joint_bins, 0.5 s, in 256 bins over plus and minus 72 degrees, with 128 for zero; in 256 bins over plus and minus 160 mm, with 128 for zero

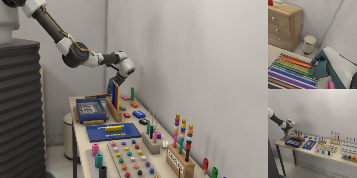R joints 15 35 68 75 -81 -50, 406 -369 28, -26 27 -93, 76 65 -2, 0, tips 15 37 124, 16 55 126, 6 45 62, -10 43 56, -22 42 51. Torso joints 433. Base. Camera -801 -1120 494, 86 42 -29, 45 -89 5

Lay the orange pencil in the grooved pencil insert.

128 128 128 128 128 128 28 127 110 130 125 147 131 128 128 130 128 127 130 128 127 129 128 128 128 128
